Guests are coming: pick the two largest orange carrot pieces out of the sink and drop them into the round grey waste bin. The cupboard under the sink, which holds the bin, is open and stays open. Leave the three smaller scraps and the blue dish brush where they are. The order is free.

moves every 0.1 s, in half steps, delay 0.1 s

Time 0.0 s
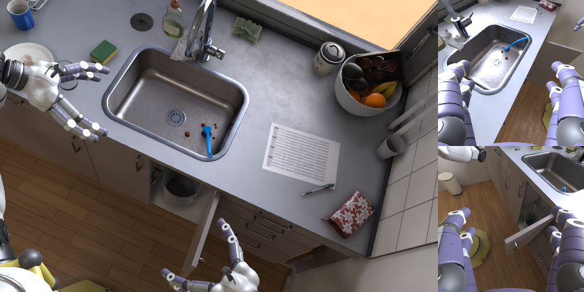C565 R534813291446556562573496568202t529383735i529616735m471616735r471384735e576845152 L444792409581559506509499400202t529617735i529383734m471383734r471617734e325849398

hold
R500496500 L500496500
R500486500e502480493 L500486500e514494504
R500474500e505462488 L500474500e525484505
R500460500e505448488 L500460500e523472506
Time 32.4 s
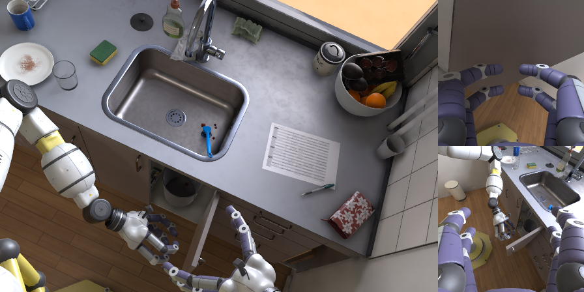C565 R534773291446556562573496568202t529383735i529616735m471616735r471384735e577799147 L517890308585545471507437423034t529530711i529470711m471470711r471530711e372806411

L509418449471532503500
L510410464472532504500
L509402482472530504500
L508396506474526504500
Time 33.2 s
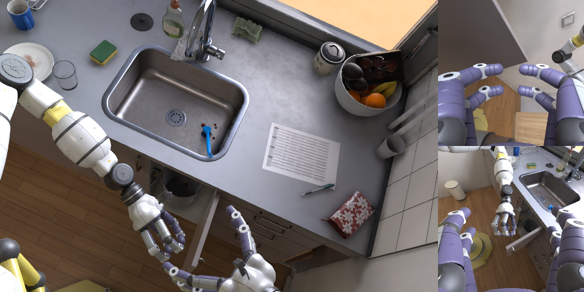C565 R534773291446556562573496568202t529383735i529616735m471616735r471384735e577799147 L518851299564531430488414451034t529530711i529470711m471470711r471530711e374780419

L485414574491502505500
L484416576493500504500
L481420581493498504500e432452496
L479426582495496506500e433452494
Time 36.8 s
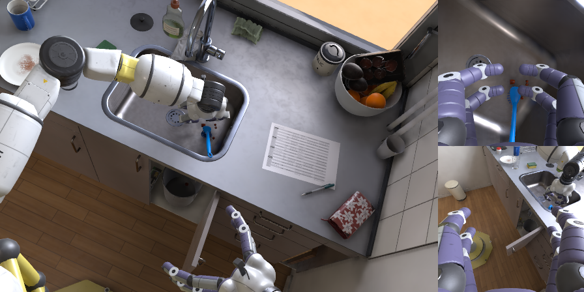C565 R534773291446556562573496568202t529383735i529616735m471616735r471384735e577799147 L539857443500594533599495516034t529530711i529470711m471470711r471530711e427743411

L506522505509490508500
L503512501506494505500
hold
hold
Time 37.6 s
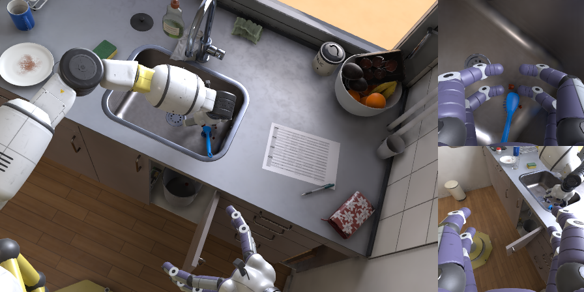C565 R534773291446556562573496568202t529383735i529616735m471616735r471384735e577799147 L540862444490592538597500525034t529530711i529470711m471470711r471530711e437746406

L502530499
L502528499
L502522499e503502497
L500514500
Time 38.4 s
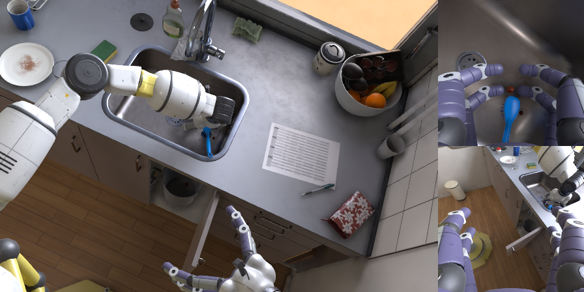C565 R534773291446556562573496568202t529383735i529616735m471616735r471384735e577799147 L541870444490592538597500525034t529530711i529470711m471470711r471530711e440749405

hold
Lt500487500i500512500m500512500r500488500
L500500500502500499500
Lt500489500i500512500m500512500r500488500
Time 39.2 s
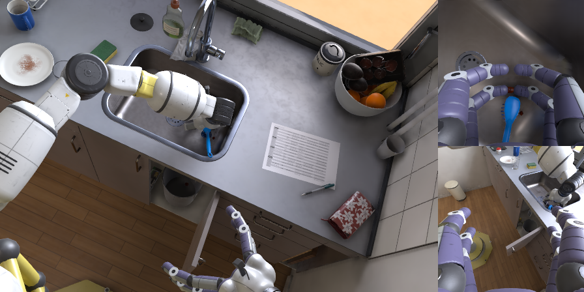C565 R534773291446556562573496568202t529383735i529616735m471616735r471384735e577799147 L541870444490591540597500525012t529519710i529482710m471481710r471520710e440749405

L499498498t500497499i500504498m500506497r500493497
L501494497
L500488500m500506498
L500480500i500501500
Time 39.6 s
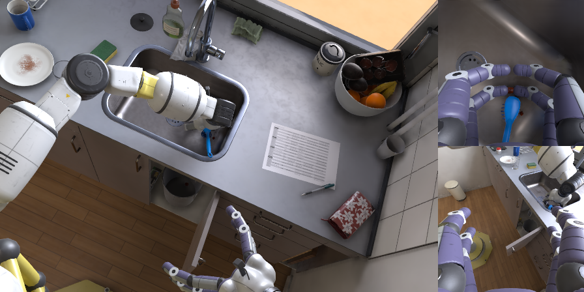C565 R534773291446556562573496568202t529383735i529616735m471616735r471384735e577799147 L541870444490591541597500525004t529516708i529486707m471481709r471519710e440749405

L500472500
L500460500
L500454500500500500500
L500450500
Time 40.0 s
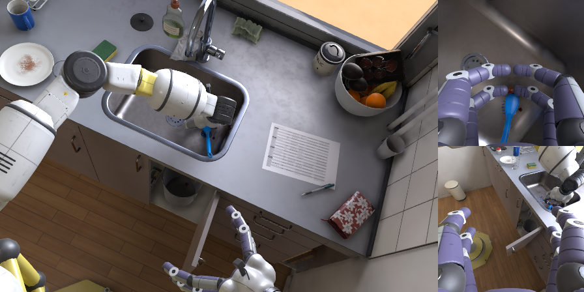C565 R534773291446556562573496568202t529383735i529616735m471616735r471384735e577799147 L541865444490591541597500524003t529516708i529487707m471481710r471519710e439746405

L500456500
L500474500
hold
L500500500
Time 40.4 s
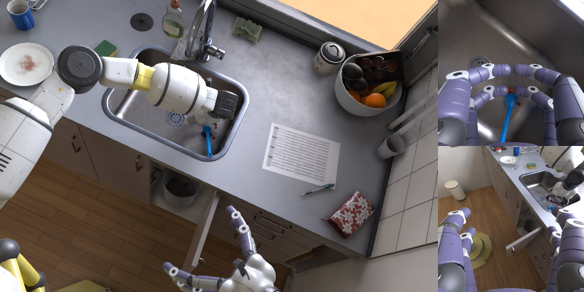C565 R534773291446556562573496568202t529383735i529616735m471616735r471384735e577799147 L540856444490591541597499524003t529516708i529487707m471481710r471519710e437742406

hold
hold
hold
hold
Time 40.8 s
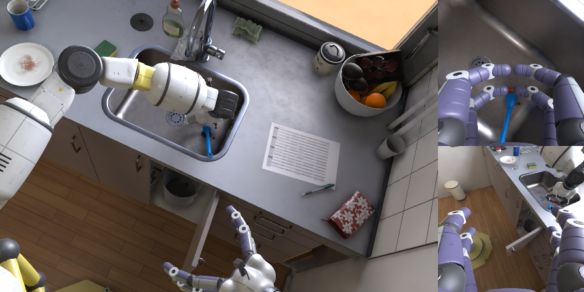C565 R534773291446556562573496568202t529383735i529616735m471616735r471384735e577799147 L540855444490591541597500524003t529516708i529487707m471481710r471519710e437742406

L499492498499506496500
L496482493496510493500
L492470488492516488500
L492464481489520485500
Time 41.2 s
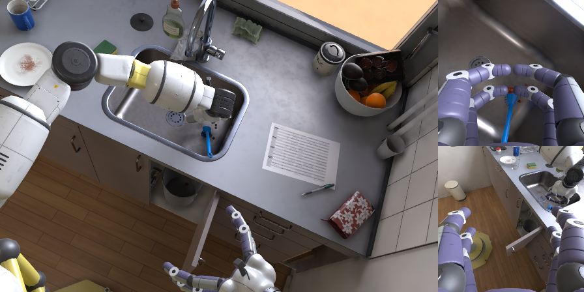C565 R534773291446556562573496568202t529383735i529616735m471616735r471384735e577799147 L540853443493591540598498521003t529516708i529487707m471481710r471519710e434740407

L492456475486524481500
L492450469483526478500e399482533
L491448465483528478500e401492531
L491448465483528478500e399498527
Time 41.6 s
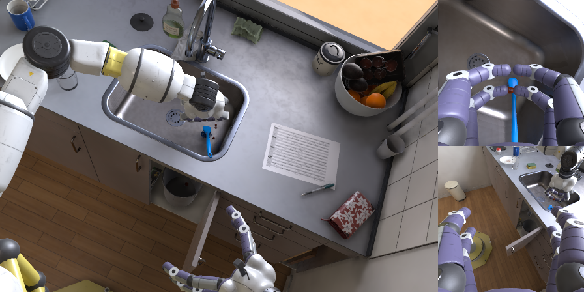C565 R534773291446556563574496568202t529383735i529616735m471616735r471384735e577799147 L540845437512594532599486505003t529516708i529487707m471481710r471519710e416737414

L492450461484528476500
L493452458484530476500
L492454454484530476500
L491454452482528476500
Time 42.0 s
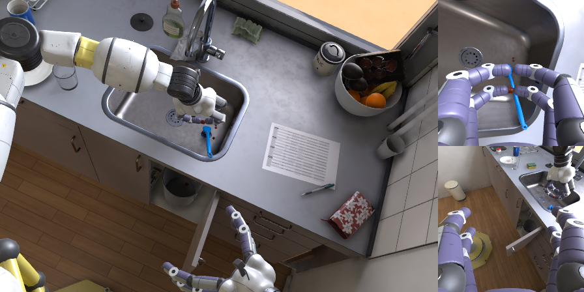C565 R534772291446556563574496568202t529383735i529616735m471616735r471384735e577799147 L539832427535592517593467484003t529516708i529487707m471481710r471519710e396737419

L488454447482528476500
L487456443484530476500
L487460439484530476500
L487464437484528476500
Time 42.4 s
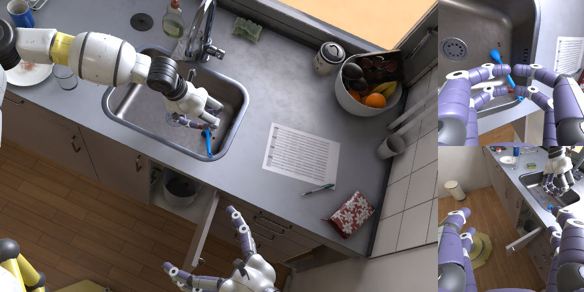C565 R534773291446556563574496568202t529383735i529616735m471616735r471384735e577799147 L538823416550586502583452471003t529516708i529487707m471481710r471519710e378742421

L485464431483528474500
L484464428483528474500
L483468424483528474500
L485472417483530474500e453524496
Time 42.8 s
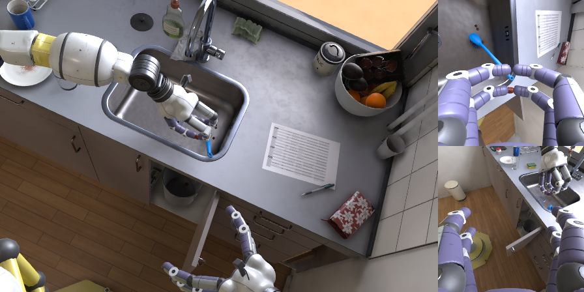C565 R534772291446556562574496568202t529383735i529616735m471616735r471384735e577799147 L535814398565574481564434460003t529516708i529487707m471481710r471519710e365747421

L483476411483530474500e455520495
L481480405483530474500
L479486400483528474500
L481490397485528473500
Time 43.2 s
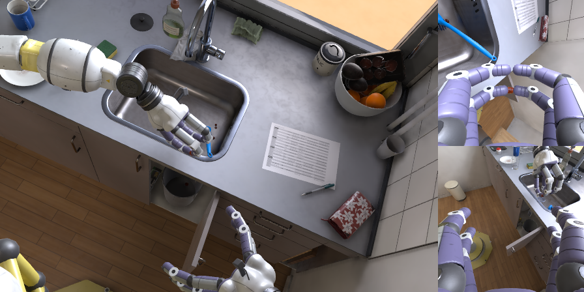C565 R534773291446556562574496568202t529383735i529616735m471616735r471384735e577799147 L532808378571559461541420456003t529516708i529487707m471481710r471519710e356751420

L479496391485526473500
L481502391486526475500
L481512393487524477500
L482518395487520477500
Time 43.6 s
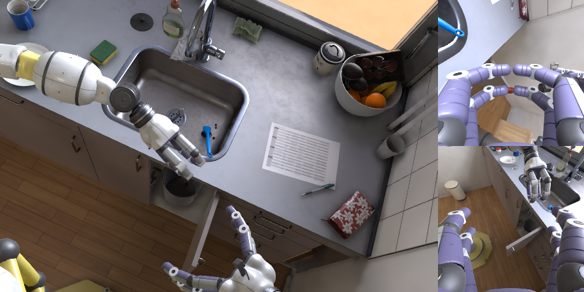C565 R534772291446556562573496568202t529383735i529616735m471616735r471384735e577799147 L528807355571542444518412457003t529516708i529487707m471481710r471519710e352757419

L482528395487518479500e511536501
L483536397490516480500e523536501
L486544400492514481500e525548501
L486554402493512483500e529558499
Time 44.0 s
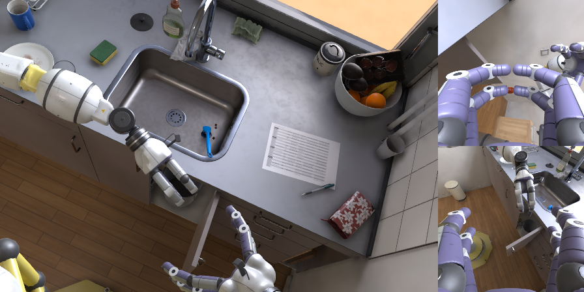C565 R534773291446556562573496568202t529383735i529616735m471616735r471384735e577799147 L524812332569528433500408462003t529516708i529487707m471481710r471519710e354763419

L487558410493510485500
L488564414496508487500
L488566422498504488500
L488570426499502490500
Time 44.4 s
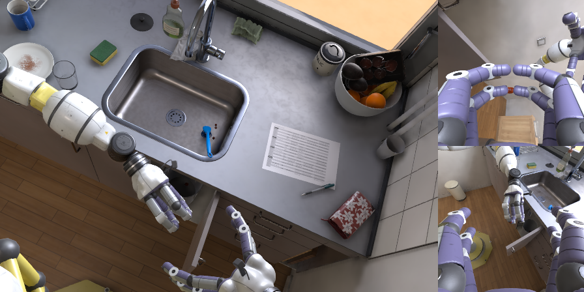C565 R534773291446556562573496568202t529383735i529616735m471616735r471384735e577799147 L522823313567518428487407464003t529516708i529487707m471481710r471519710e360776419

L491572436501498491500e514570485
L493580444504496492500
L495586449506492494500
L498592465510488497500
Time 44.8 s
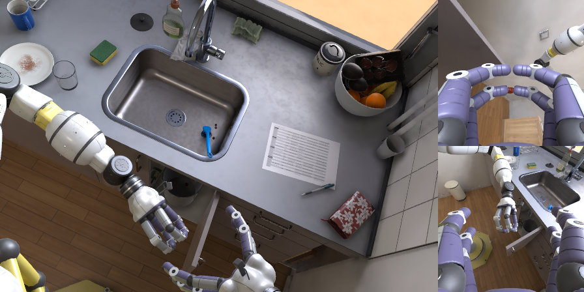C565 R534773291446556562573496568202t529383735i529616735m471616735r471384735e577799147 L520838300569515429481409462003t529516708i529487707m471481710r471519710e363791416

L499600477512484498500
L503602497515480502500
L504608513518476503500
L505606530520474504500
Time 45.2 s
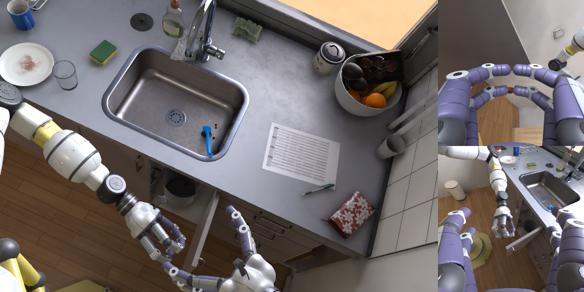C565 R534773291446556562574496568202t529383735i529616735m471616735r471384735e577799147 L521859297577521439485414452003t529516708i529487707m471481710r471519710e361808409

L506606540523472506500
L508600552523472507500e478546471
L508594558523472507500e483544472
L508592567523472507500
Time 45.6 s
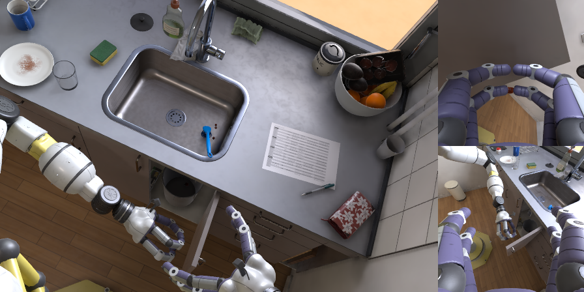C565 R534773291446556562574496568202t529383735i529616735m471616735r471384735e577799147 L523881307585531458498422437003t529516708i529487707m471481710r471519710e356820402

L510586572523472507500
L511580574521474508500
L510578579521474508500
L510574581523474507500
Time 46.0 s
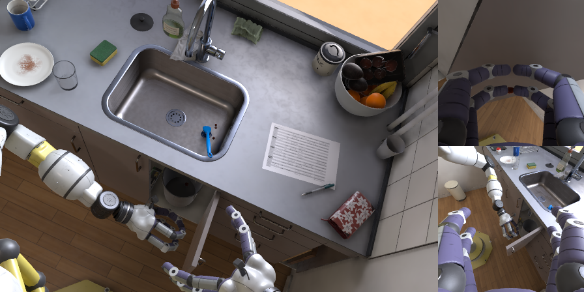C565 R534773291446556562574496568202t529383735i529616735m471616735r471384735e577799147 L525899323589540480514433427003t529516708i529487707m471481710r471519710e354827398

L511570582523472507500
L512568586523472507500e513538473
L513566588521472508500e516538472
L515562590523472507500e525538473
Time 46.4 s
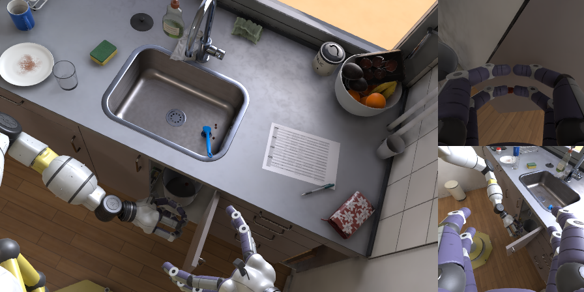C565 R534773291446556562574496568202t529383735i529616735m471616735r471384735e577799147 L528914342589545503530446421003t529516708i529487707m471481710r471519710e355833393

L517562589524472509500e532538473
L518560591524472511500e539542471
L518558593524472511500
L518558593525470513500
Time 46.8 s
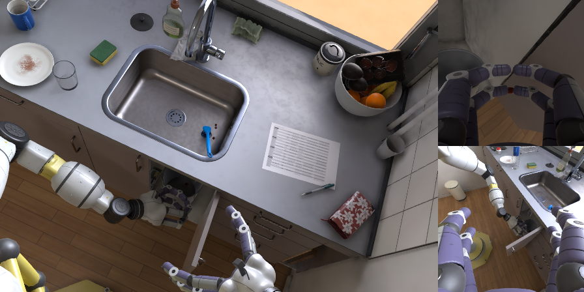C565 R534773291446556562573496568202t529383735i529616735m471616735r471384735e577799147 L531925360585548523545459420003t529516708i529487707m471481710r471519710e361841388

L520556592525470513500
L520556590523470514500
L520556592523470514500e575534466
L518548586521472512500e576528468
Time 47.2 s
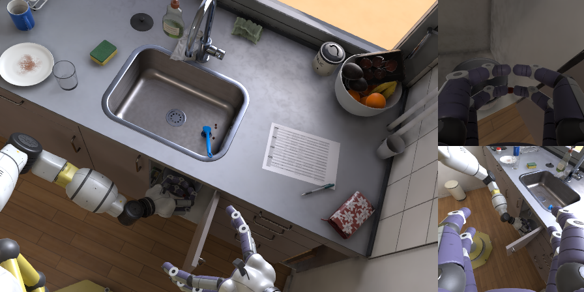C565 R534773291446556562573496568202t529383735i529616735m471616735r471384735e577799147 L534939383572549550565479427003t529516708i529487707m471481710r471519710e371849381

L516540577520476511500
L510530560516480510500
L508522546511484509500
L506512527
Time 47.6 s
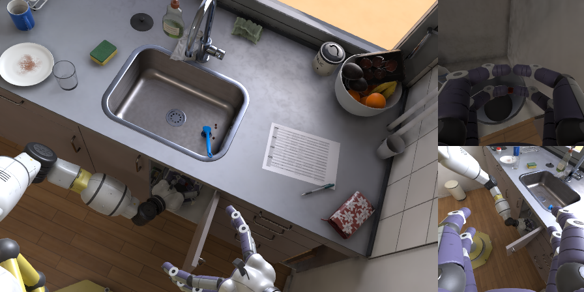C565 R534773291446556562573496568202t529383735i529616735m471616735r471384735e577799147 L536946398561546565575492435003t529516708i529487707m471481710r471519710e384854375

L503506510503496501500
hold
hold
L501502502
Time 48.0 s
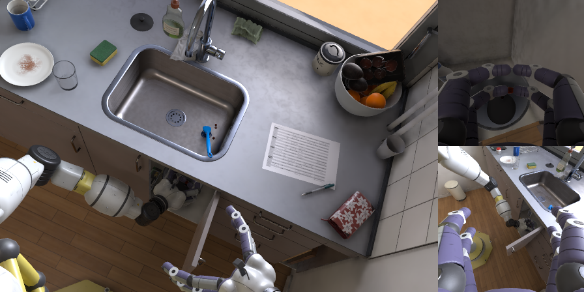C565 R534773291446556562573496568202t529383735i529616735m471616735r471384735e577799147 L537948402557545568578495438003t529516708i529487707m471481710r471519710e388855373

Lt500502500i500497501m500504498r500497498
L500504500t500507501i500491502m500497499r500503499
Lt500512502i500485503m500491500r500509500
Lt500511502i500486503m500489501r500510501
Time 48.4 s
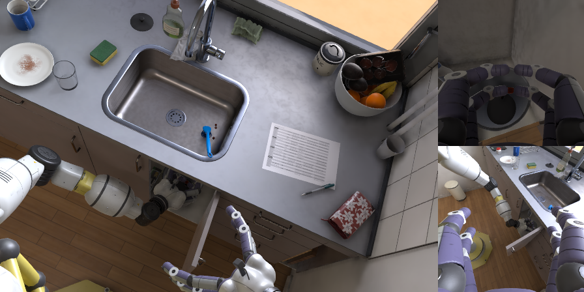C565 R534773291446556562573496568202t529383735i529616735m471616735r471384735e577799147 L537948402557545569578495438013t529521709i529482709m471480709r471520709e388856373

L500502500
hold
Lm500499500
hold
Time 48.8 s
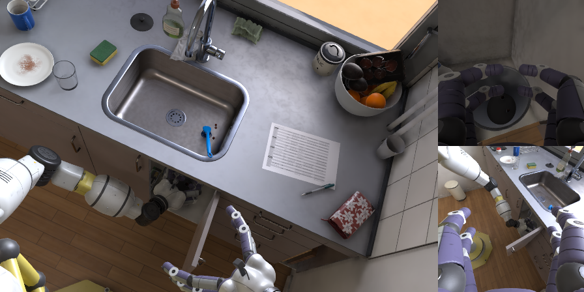C565 R534773291446556562573496568202t529383735i529616735m471616735r471384735e577799147 L537949402557545569578495438033t529530711i529471711m471470710r471529710e388856373

hold
hold
hold
hold
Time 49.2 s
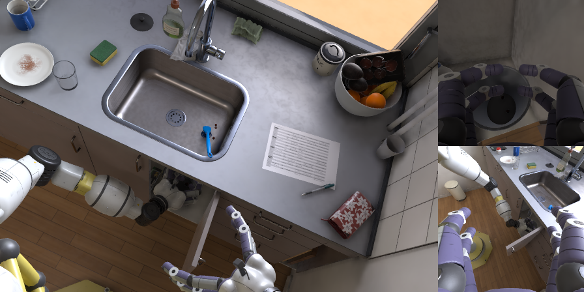C565 R534773291446556562573496568202t529383735i529616735m471616735r471384735e577799147 L537949402557545568578495438034t529530711i529471711m471470710r471529710e388856373

hold
hold
hold
L493496485494498500500t500508502i500490506m500490506r500511506
L484490469489494497500t500511510i500486512m500487512r500513512
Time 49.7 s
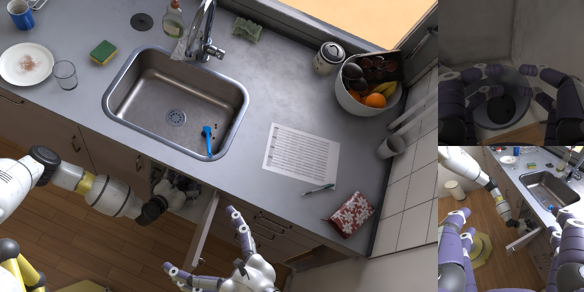C565 R534773291446556562573496568202t529383735i529616735m471616735r471384735e577799147 L537949402557545568578495438034t529530711i529470711m471470711r471530711e388856373

L478484448484492497500t500512512r500511511
L473484435482492497500m500495506r500505506
L468490418485492500500t500506506
L460500404488494502500t500504503
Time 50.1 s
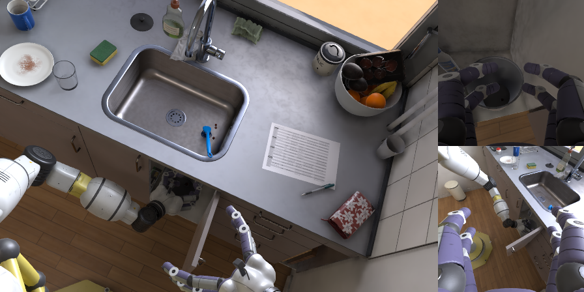C565 R534773291446556562574496568202t529383735i529616735m471616735r471384735e577799147 L532946392555551566581487442061t529543723i529457723m471457722r471543722e384856373

L456508399490494503500t500500499
L455508403493492504500t500497497
L458502412495494504500
L461496422495496504500
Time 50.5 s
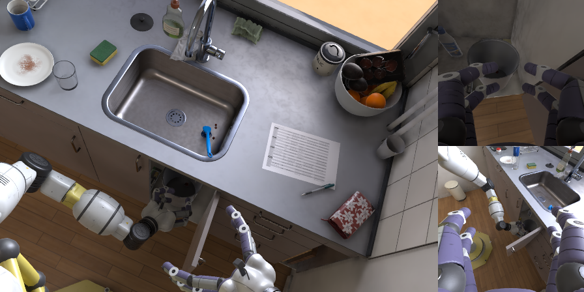C565 R534773291446556562573496568202t529383735i529616735m471616735r471384735e577799147 L523947371551558563583484447062t529544723i529456723m471457723r471543723e380860367

L469492447496496501500
L480492462
L490496480
hold
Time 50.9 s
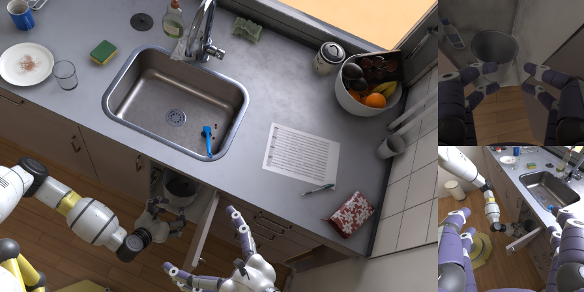C565 R534773291446556562573496568202t529383735i529616735m471616735r471384735e577799147 L516945358550560562585483449061t529543722i529456723m471457723r471543723e377863363

hold
L502500499
hold
hold
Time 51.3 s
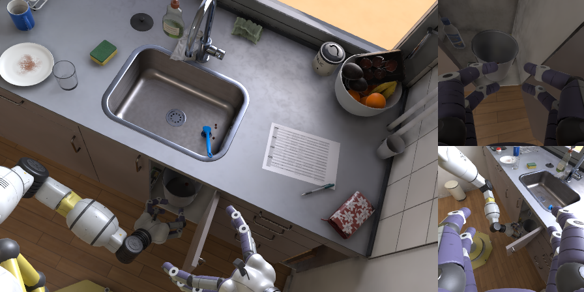C565 R534773291446556562573496568202t529383735i529616735m471616735r471384735e577799147 L516945357549560563585483450061t529543722i529456723m471457723r471543723e377863363

hold
hold
hold
hold
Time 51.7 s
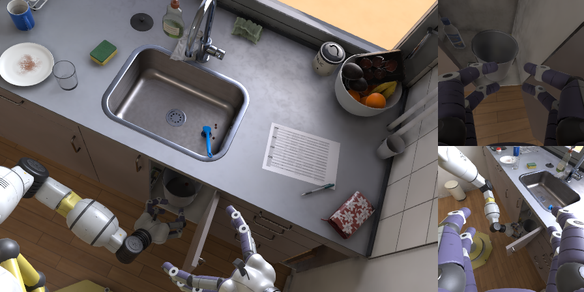C565 R534773291446556562573496568202t529383735i529616735m471616735r471384735e577799147 L516945357549560563585483450061t529543722i529456723m471457723r471543723e377863363

hold
hold
hold
hold
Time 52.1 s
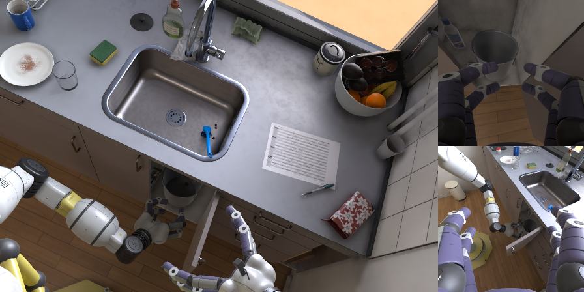C565 R534773291446556562573496568202t529383735i529616735m471616735r471384735e577799147 L516945357549560563585483450061t529543722i529456723m471457723r471543723e377863363

done
